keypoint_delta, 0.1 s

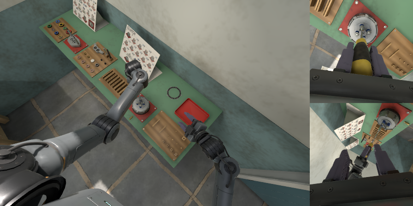R 153 704 208, -38 54 75, -44 61 -66, 52. L -111 793 443, -1 100 0, 95 1 -33, 33. Base. Head 31 67. Camera 1837, 0 92 39, 100 0 0

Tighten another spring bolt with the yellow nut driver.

R500500500500500500500500500 L501503500469500511531500489 B500500500 E499500
